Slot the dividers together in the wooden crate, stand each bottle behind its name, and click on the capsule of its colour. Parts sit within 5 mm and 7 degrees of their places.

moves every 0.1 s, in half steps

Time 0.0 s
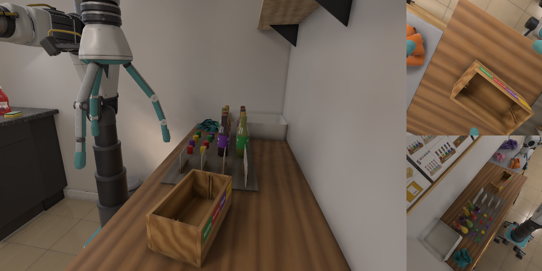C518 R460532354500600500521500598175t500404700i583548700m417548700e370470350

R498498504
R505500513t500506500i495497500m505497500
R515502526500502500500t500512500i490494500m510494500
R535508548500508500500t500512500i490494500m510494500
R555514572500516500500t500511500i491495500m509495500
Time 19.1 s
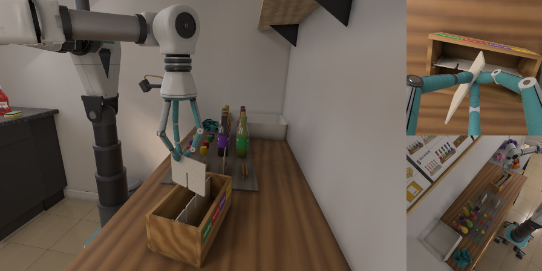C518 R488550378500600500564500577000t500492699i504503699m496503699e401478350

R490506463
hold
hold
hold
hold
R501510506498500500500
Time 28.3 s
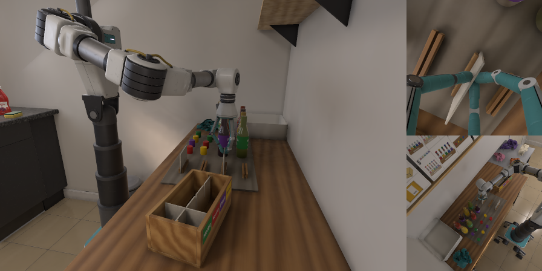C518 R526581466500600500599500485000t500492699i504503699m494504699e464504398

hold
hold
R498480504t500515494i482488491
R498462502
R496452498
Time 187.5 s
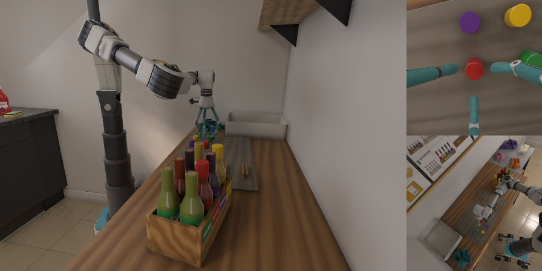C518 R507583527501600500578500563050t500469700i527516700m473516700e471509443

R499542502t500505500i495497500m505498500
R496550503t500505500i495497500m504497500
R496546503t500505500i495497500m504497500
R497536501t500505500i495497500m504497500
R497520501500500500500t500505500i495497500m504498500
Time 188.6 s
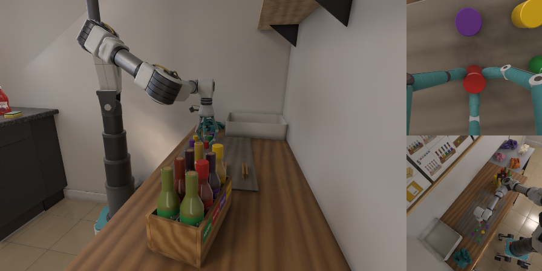C518 R507593527500600500578500563026t500481699i516510699m482511699e469514444

Rt500526490i466480483
hold
Rm534480484
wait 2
R497480501
R496462498
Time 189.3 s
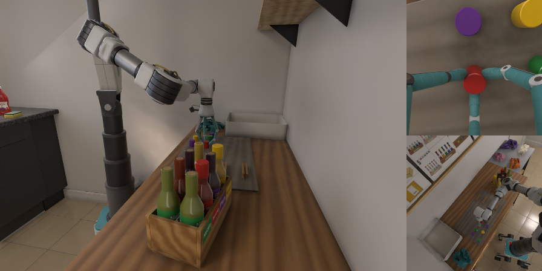C518 R507593527500600500578500563024t500483698i515510699m483511699e469513444

R496434482500504500500
R494416463500508500500
R488410436500512500500e481446435
R484414411500516500500
R483424395500518500500
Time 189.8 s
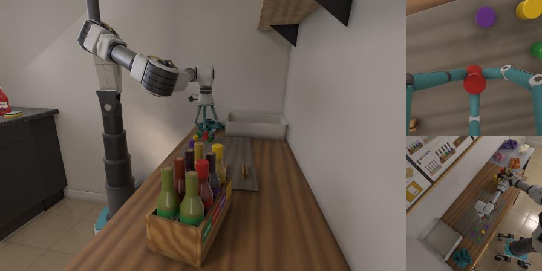C518 R506577517501600500582499558024t500483698i515510699m483511699e466505434

R482434388499520502500
R480442383499522502500
R481446378499524502500
R479450377499526502500
R480454376499528502500
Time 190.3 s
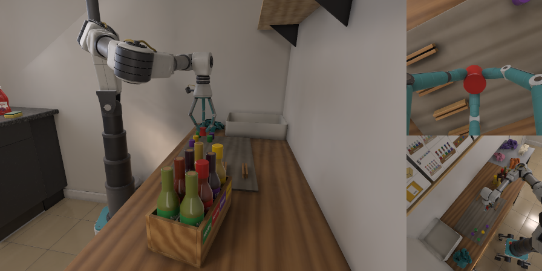C518 R502564491500600500590500543024t500483698i515510699m483511699e451493414

R481456377499528502500
R481458377500528500500
R480460376498528499500
R480462376498528499500
R481462374497528501500
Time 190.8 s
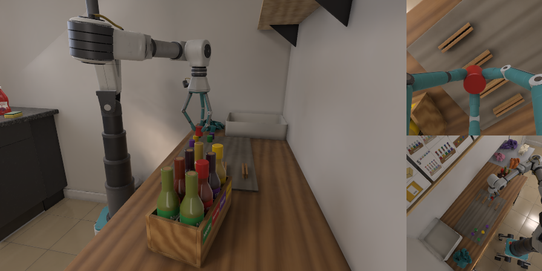C518 R498556463500600500597499523024t500483698i515510699m483511699e431481401

R481462374499530502500t500524492i467479483
R481460374499530502500
R482460375500528500500
R482458375498528499500
R484456376498528499500
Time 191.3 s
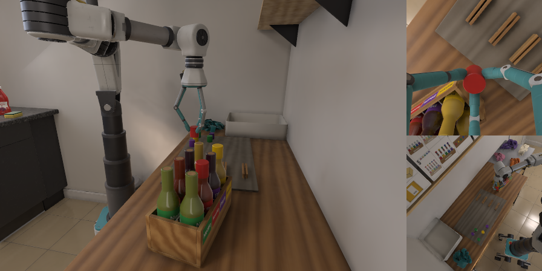C518 R495548436500600500600500502024t500482698i515509699m483510699e413469395

R484454376498528499500e435468492
R484456376500526500500e446476495
R482456375500524500500e450480497
R482458375499524502500
R481458377497522501500
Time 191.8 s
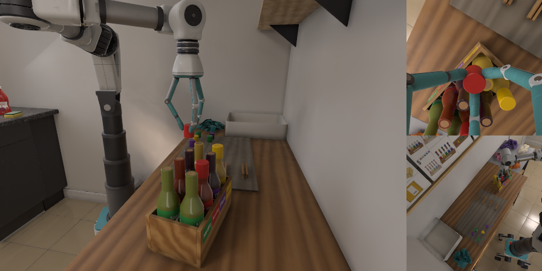C518 R492539408500600501598500482024t500482698i515509699m483510699e400463394

R483458377497520501500
R482462379498518499500
R483468386498516499500
R486478408
R490488435
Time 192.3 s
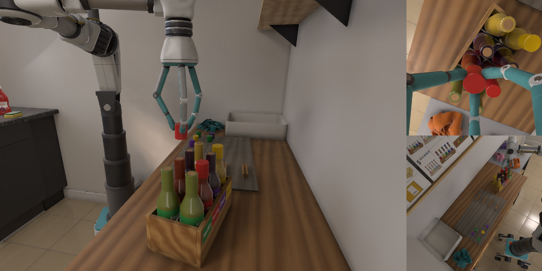C518 R489532384500600500595500470024t500482698i515509699m483510699e396460394

R493494465
hold
hold
hold
Ri466480483
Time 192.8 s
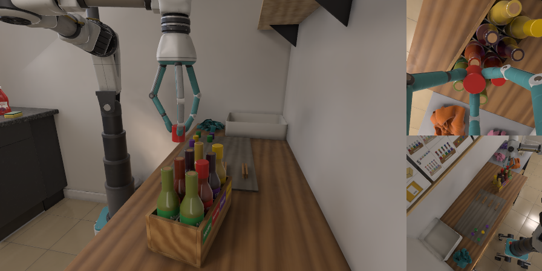C518 R488532377500600499595500469024t500482698i515509699m483510699e396460394

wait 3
R498496504
hold
hold
R497514505501500498500
R496530507
R496548507500500496500
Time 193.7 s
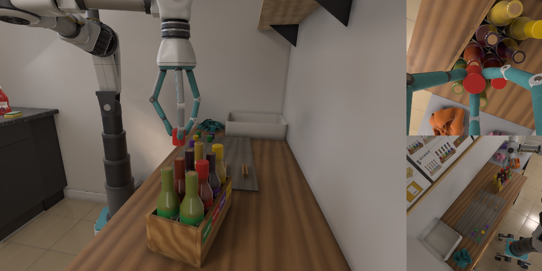C518 R488535378500600500595500469024t500482698i515509699m483510699e396460394

R497552505
R496548504e498508499
R496538503
R498534504
R498532504
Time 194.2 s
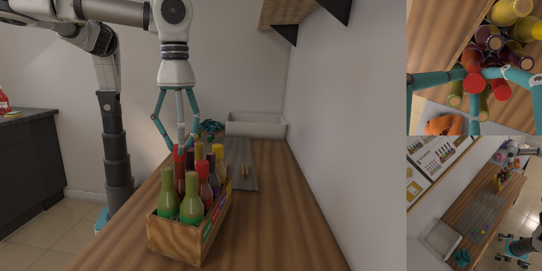C518 R488545378502600500595498469024t500482698i515509699m483510699e395461394

R498538504
R498538504
R496536503
R496530503t500516495i474486488m526485489
R498524504i475486489m525486490
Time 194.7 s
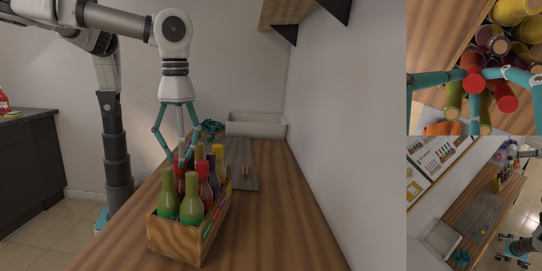C518 R488552378502600499595498469025t500482698i515509699m483510699e397461394

R498522504t500517495i473485489m526485489
R498524504t500520494i470483487m530483487
R499520502t500523492i467482484m533481484
R498508504t500526490i467480484
R498498504m533481485
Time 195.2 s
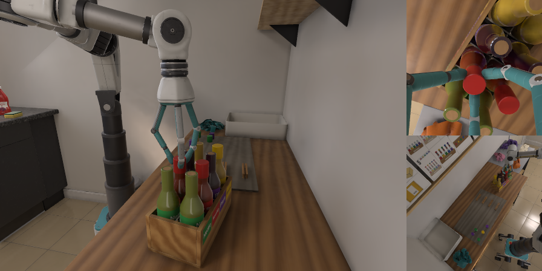C518 R488553378503600499595497469024t500483698i515509698m483511698e397461394

R498492504
R496488503
hold
hold
hold
